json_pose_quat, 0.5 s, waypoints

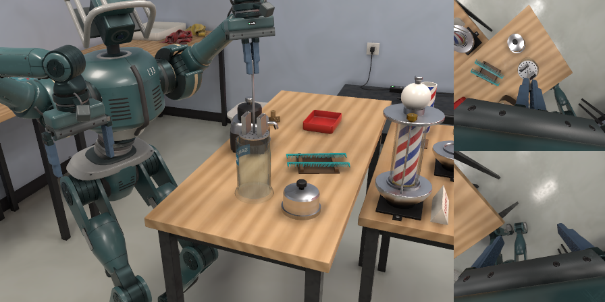R 390 -310 230, 0 0 -100, 0 -100 0, 110. L 488 108 352, 16 -8 -98, -49 -87 -1, 5. Base. Camera 1222 -668 644, -66 61 -43, 69 72 -4
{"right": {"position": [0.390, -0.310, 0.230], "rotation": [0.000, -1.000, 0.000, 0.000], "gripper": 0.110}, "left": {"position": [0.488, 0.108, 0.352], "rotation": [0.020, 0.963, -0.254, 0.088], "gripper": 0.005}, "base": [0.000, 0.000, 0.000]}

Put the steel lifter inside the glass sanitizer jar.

{"left": {"position": [0.488, 0.107, 0.248], "rotation": [0.023, 0.963, -0.253, 0.086], "gripper": 0.000}}
